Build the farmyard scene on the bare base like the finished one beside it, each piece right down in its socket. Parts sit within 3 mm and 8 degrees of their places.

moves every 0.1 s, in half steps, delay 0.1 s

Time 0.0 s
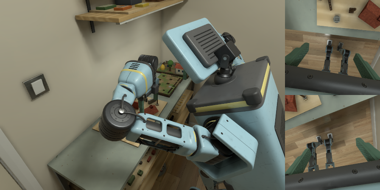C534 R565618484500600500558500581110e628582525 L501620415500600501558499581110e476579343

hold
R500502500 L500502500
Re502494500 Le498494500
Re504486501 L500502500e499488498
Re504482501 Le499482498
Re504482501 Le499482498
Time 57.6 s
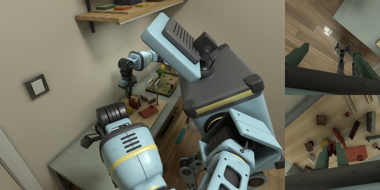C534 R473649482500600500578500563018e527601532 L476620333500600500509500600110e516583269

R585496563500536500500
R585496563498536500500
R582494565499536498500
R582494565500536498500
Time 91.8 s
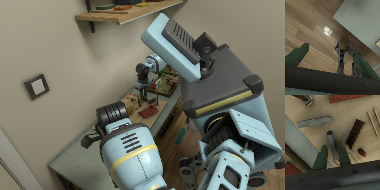C534 R494670505500600501424500435024e559607544 L476620333500600500509500600110e516584269

R500514500e501496502
R500508500
hold
hold
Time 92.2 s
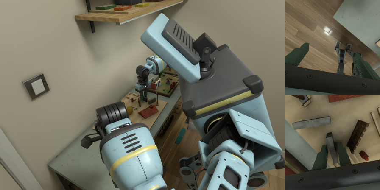C534 R494673505500600501424500435024e559607544 L476620333500600500509500600110e516584269

R500500500498498500476
hold
R500500500500500500500
hold
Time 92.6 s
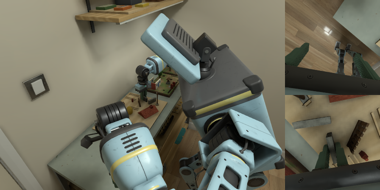C534 R494673505500600500425500434011e559607544 L476620333500600500509500600110e516584269

hold
hold
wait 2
R500478500
R500452500
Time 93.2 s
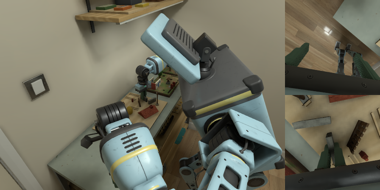C534 R494673505500600500425500434010e559607544 L476620333500600500509500600110e516584269

R500432500
R504428501500504500500
R518438509500516500500
R537458516500526500500
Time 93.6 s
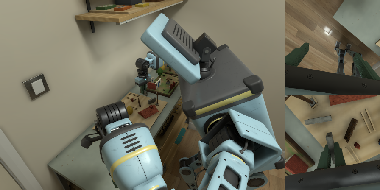C534 R495658505500600500423500436010e560605545 L476620333500600500509500600110e516584269

R546484520500532500500
R548504521500536500500
R548512521500536500500
R549514519500536500500
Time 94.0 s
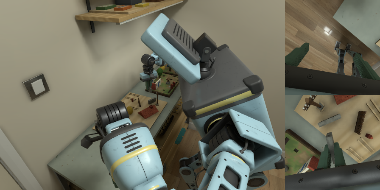C534 R505656509499600500409500458010e571603546 L476620333500600500509500600110e516584269

R549514519498534500500
R550514521499534498500
R550514521500536498500
R548512521500536500500
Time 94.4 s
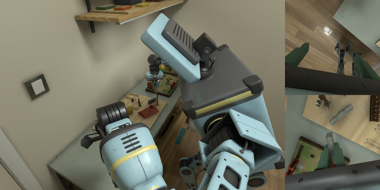C534 R516659514500600500401500483010e584601545 L476620333500600500509500600110e516584269

R549512519500534500500
R548514521500534500500e560494484
R548514521500534500500e558496482
R548512521500536500500e557494480
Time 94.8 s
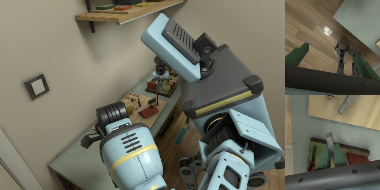C534 R526662518500600500400500509010e598598542 L476620333500600500509500600110e516584269

R548512521500536500500
R549514519500534500500
R549514519500534500500
R545514518500532498500
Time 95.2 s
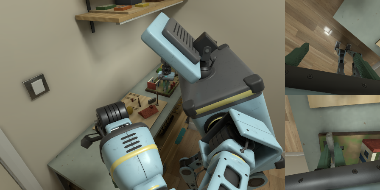C534 R537665522500600500407500536010e610596537 L476620333500600500509500600110e516583269

R533512515500524498500
R520510509500516500500
R511506505
hold
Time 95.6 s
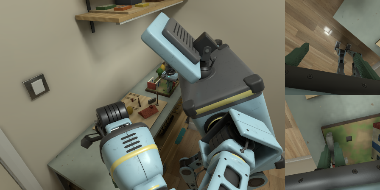C534 R544667525500600500414500551010e617594533 L476620333500600500509500600110e516583269

hold
R498500500
hold
hold
R501502504
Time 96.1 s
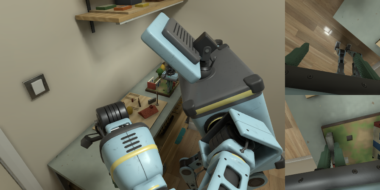C534 R544667525500600500414500550010e618594533 L476620333500600500509500600110e516583269

R502506507
R503508505
R501508502e504506499
R500510500
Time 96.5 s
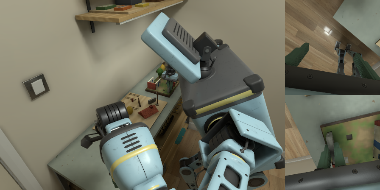C534 R544669526500600500414500550010e618594533 L476620333500600500509500600110e516583269

R500510500
R500510500
R500510500
hold
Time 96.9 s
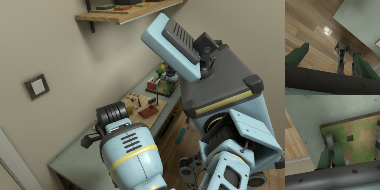C534 R544671526500600500414500550010e618595533 L476620333500600500509500600110e516583269

R500502500
hold
hold
R500500500
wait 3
R500500500500500500510
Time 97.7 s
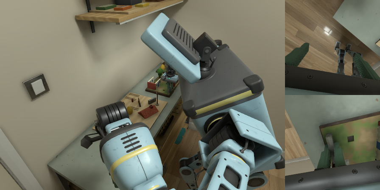C534 R544671526500600500414500550010e618595533 L476620333500600500509500600110e516583269

R500500500500500500509
hold
hold
R500498500
R500494500
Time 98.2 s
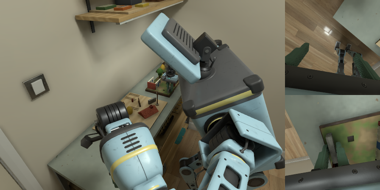C534 R544671526500600500414500550019e618595533 L476620333500600500509500600110e516583269

R500484500
R500468500
R493454496500498500500
R479440484500492500500
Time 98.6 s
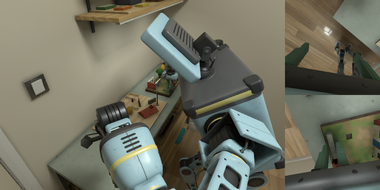C534 R544666526500600500414500550019e619594532 L476620333500600500509500600110e516583269

R460436471500484500500e465510522
R438446451500476500500e428520539
R423456437500468500500
R421460430500466500500
